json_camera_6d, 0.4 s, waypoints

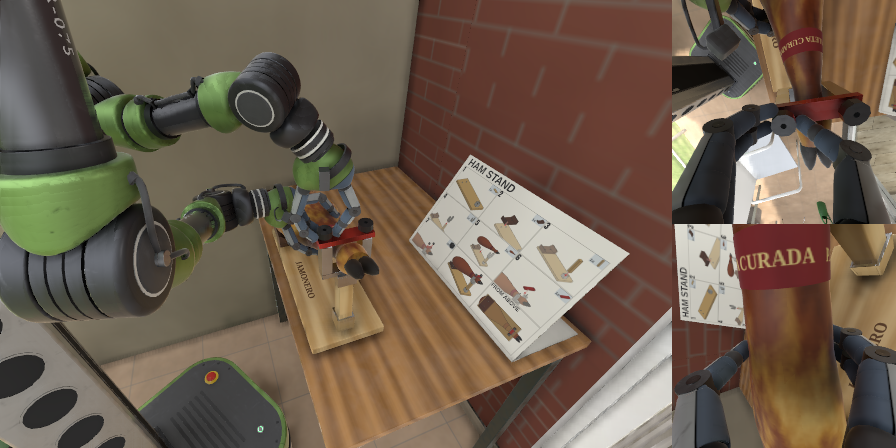R -27 13 730, 77 43 47, -51 86 4, 78, tips 0 -43 145, 12 50 147, -12 55 146. L -20 9 546, -1 79 61, 100 -4 6, 20, tips 0 21 145, 12 -15 146, -12 -19 147. Base. Camera 646, 0 -79 -61
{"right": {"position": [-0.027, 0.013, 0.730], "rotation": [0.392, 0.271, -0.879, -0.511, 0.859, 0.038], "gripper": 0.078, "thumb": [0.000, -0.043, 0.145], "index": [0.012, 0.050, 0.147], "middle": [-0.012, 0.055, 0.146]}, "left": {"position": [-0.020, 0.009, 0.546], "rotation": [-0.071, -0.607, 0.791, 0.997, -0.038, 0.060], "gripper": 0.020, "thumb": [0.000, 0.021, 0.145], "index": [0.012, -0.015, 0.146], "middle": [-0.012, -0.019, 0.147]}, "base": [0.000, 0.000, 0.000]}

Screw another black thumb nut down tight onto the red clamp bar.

{"right": {"position": [-0.029, 0.010, 0.726], "rotation": [0.391, 0.272, -0.879, -0.518, 0.854, 0.034], "gripper": 0.064, "thumb": [0.000, -0.014, 0.139], "index": [0.012, 0.019, 0.143], "middle": [-0.012, 0.021, 0.143]}, "left": {"position": [-0.021, 0.008, 0.546], "rotation": [-0.888, -0.282, 0.363, 0.460, -0.537, 0.707], "gripper": 0.029, "thumb": [0.000, 0.025, 0.145], "index": [0.012, -0.020, 0.146], "middle": [-0.012, -0.023, 0.147]}, "base": [0.000, 0.000, 0.000]}
